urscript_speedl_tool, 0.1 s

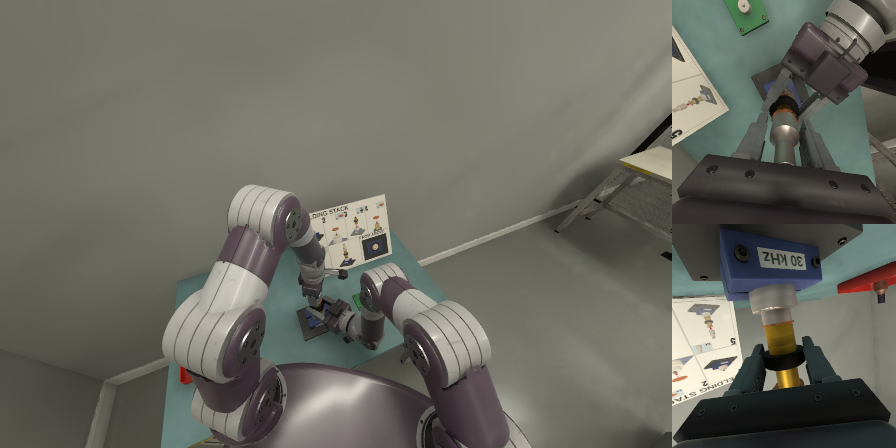R -70 766 367, -79 25 56, -57 0 -82, 51. L -67 700 366, 0 100 0, -20 0 -98, 45. Base. Camera 886, 0 70 71, 100 0 0

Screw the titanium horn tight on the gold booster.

speedl(in_tool([0.000, 0.000, 0.000, 0.00, 0.00, 0.00]), a=5) # right
rq_move(144) # right
speedl(in_tool([0.000, 0.000, 0.000, 0.03, 0.00, -2.08]), a=5) # left
rq_move(134) # left
set_base([0.000, 0.000, 0.00])
